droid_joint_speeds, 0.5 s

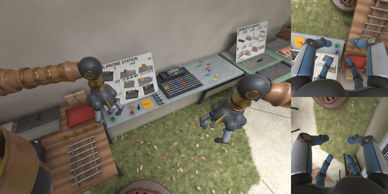R joints 70 89 -95 141 85 -88 72, 453 -268 187, 0 0 -100, 100 -1 0, 87, tips 0 -59 179, 47 0 179, 0 47 179, -47 0 179. L joints 70 84 -92 140 84 -93 69, 454 272 187, 0 0 -100, -100 1 0, 85, tips 0 58 179, 47 0 179, 0 -46 179, -47 0 179. Torso joints 385. Base. Camera 112 13 765, 63 11 -77, 17 -99 0

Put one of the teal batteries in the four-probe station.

[0.00, 0.00, 0.01, 0.01, 0.01, 0.00, 0.00, 0.74, 0.000, 0.041, -0.001, -0.015, 0.000, 0.000, 0.000, -0.015, 0.000, 0.015, 0.000, 0.000, 0.01, 0.00, 0.00, 0.01, 0.00, 0.00, 0.00, 0.75, 0.000, -0.027, -0.004, -0.027, 0.000, -0.006, 0.000, 0.027, -0.006, 0.027, 0.000, -0.006, 0.000, 0.000, 0.000, 0.000]
